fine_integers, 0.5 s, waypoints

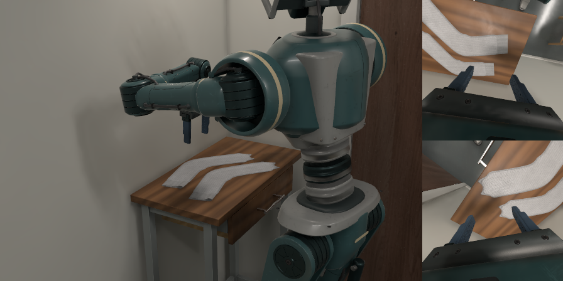R 451 -364 928, 5 9 -99, 44 89 10, 82. L 461 -32 997, 10 -2 -100, -16 99 -3, 81. Base. Camera -692 1090 1590, 65 -67 -36, -72 -69 -3
45079,-36396,92759,6986,30300,1547,8232,46126,-3249,99660,-2398,30374,-362,8052,0,0,0

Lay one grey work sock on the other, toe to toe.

51653,-34550,85205,8626,29753,1762,3232,54415,-245,85360,-6190,27930,-1122,3152,-20,-7,0
